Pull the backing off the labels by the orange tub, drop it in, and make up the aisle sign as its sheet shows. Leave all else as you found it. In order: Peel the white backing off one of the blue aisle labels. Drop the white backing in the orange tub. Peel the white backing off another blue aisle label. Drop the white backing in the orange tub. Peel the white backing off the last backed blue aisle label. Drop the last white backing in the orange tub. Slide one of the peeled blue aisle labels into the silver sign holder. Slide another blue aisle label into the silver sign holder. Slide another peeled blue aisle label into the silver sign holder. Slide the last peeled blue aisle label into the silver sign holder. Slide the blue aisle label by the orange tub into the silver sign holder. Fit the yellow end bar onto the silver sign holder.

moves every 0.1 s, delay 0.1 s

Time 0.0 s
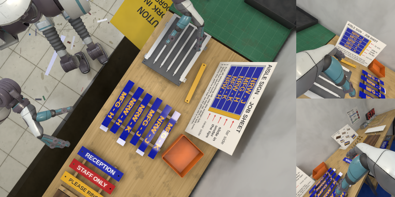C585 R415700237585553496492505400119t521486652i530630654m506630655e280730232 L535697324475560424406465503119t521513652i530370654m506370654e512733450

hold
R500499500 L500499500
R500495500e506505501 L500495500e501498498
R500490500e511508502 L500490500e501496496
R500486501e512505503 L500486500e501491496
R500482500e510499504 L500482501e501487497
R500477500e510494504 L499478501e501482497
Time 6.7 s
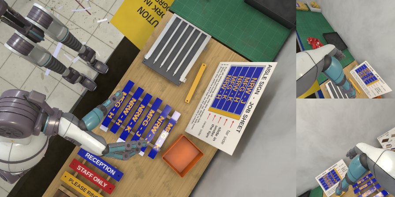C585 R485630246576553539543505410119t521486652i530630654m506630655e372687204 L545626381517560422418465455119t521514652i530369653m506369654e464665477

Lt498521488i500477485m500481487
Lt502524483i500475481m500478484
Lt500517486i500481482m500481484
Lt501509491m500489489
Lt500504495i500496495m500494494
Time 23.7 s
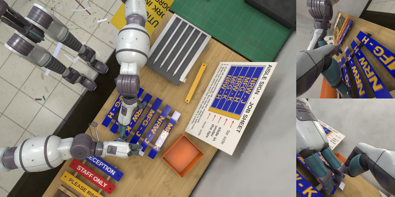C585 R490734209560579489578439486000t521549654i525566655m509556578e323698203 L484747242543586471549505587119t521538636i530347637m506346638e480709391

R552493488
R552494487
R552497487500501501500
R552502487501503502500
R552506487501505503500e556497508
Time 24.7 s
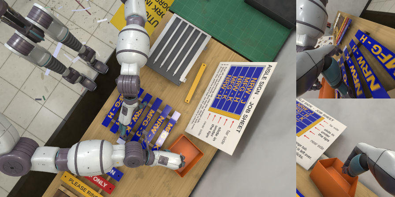C585 R538737197552584485580445476000t521549654i525566655m509556578e375694209 L484748242543585471549505587119t521538636i530347637m506346638e479709391

Rt501500498i500505500m500500507
Rt500486499i498515499m500499512
Rt500483500i498517499m500499511
Rt500485501
Rt500494500i499505500
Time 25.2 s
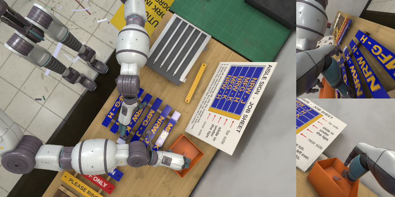C585 R539738197552584484580446475014t521534653i523582654m509554592e376694210 L484748242543585471549505587119t521538636i530347637m506346638e479709391

hold
R499500500
R495494501
R490486503
R478476506
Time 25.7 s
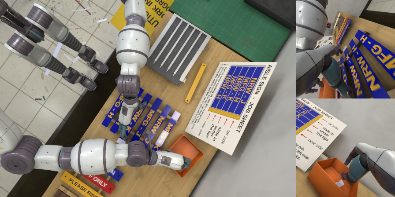C585 R537735197552584483580446475015t521533653i523583655m509554593e374694209 L484748242543585471549505587119t521538636i530347637m506346638e479709391

R467472509
R455480511e456495482
R449492513500499500500e451499486
R445502512t500501500i500499500e446503490
R445504511500498499500t500507499i501492499m500500498e444503493 L500500499
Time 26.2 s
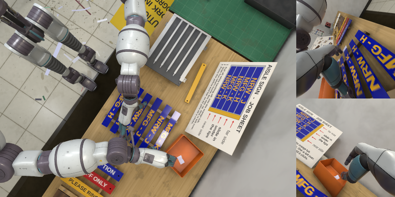C585 R515727203552584483580445475015t521533653i523583655m509554593e352693201 L484748242543586471549505587119t521538636i530347637m506346638e479709391

R445506510500497498500t500501500i500498500m500501500e443501495
R444507508500497497500t500504499i500496499m500500499e442499497
R444507508500497497500t500497501i500503501m500500501
R444507508499496497500t500501500i500498500
R444507508499496498500t501507499i501492498m500500497
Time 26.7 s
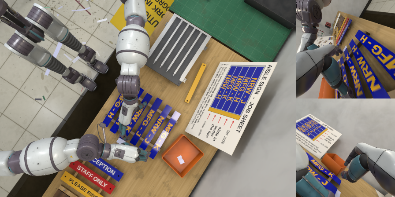C585 R487730207557581485578441480011t521535653i523580655m509554592e322693200 L484748242543586471549505587119t521538636i530347637m506346638e479709391

R444508508499496498500t500499500i500502500m500500501
R444507508500497497500i499505501e443490509
R445509508500497497500t499495501e445488510
R454516511500497498500e455496514
R467527514500497498500e467511521
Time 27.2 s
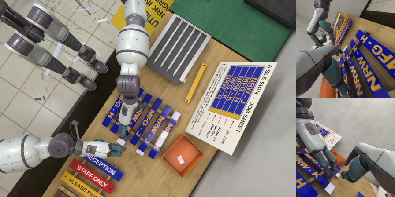C585 R459734212561578488576437485012t521535653i523581655m509554593e294689205 L484748242543586471549505587119t521538636i530347637m506346638e479709391

R485529513
R498525510
R503515506
hold
hold
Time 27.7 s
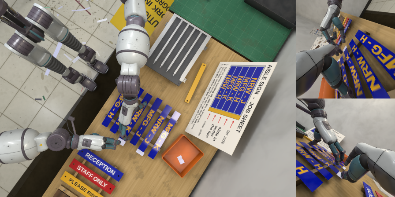C585 R456743216563577489576436486013t521534653i523581655m509554593e290697212 L484748242543586471549505587119t521538636i530347637m506346638e479709391

hold
hold
hold
R502507500 L500505500500500499500
R503515499 L500509500
R504521499 L500511500
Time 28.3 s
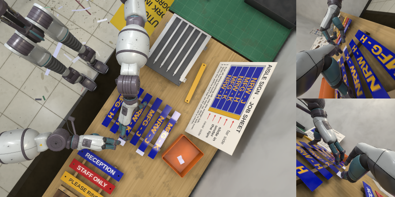C585 R456745216563577489576436486013t521534653i523581655m509554593e291699213 L484750242544585471549504587119t521538636i530347637m506346638e479710391

R506519499499500500500 L500509500500499500500
R510513498 L500508500
R513507498 L500507500
R514501497 L501505500
R512501498t500502500i500498500 Lt502499501
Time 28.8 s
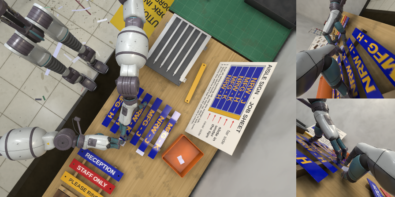C585 R461752215563577488576436486013t521534653i523581655m509554593e296704216 L484753242544585472548504588119t520538636i530347637m506346638e478711391

R507501499t500505500i500495500
R502502500i501495500 Lt503499502
R498502500t500504500i501495500 Lt504499502
R498501500t500503500i501495500 Lt504498502
R498501500t500503500i500495500
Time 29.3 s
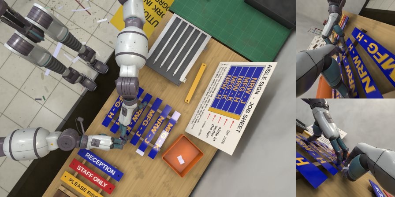C585 R462753215562577488576436486004t521540653i524575655m509554593e297705216 L484753242545585473548503588119t520539636i530347637m506347638e478711390

R498502500t500504500i500495500 Lt505497502
R498503501t500504500i501495500
R498502501t500504500i501494500
R498502500t500503500i501494499 Lt505497502
Rt500504500i501493499
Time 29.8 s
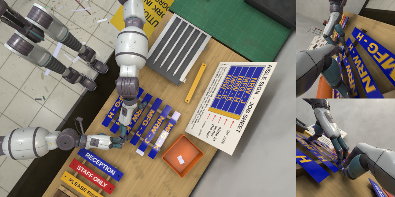C585 R461754215562577488576436486000t521545653i525569656m509554593e296706217 L484753242545585473548503588119t520539636i530347637m506347638e478711390

Rt500504500 Lt505497502
Rt500504500i501494498
Rt500501499i500497499
Rt501509497i502488496m500500498
Rt502518494i503480493m500499496 Lt506497502
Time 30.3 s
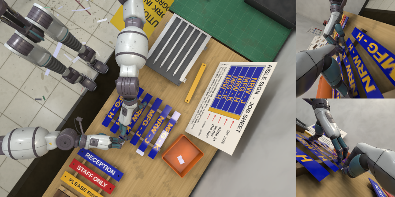C585 R461754215562577488576436486000t521547653i525566655m509554593e296706217 L484753242545585473548502588119t521538636i530347637m506347638e478711390

Rt502524491i504474489
Rm500500496
R500500499t502525490i504475489m500500496
R498499496m500500496
R495499491m500500496
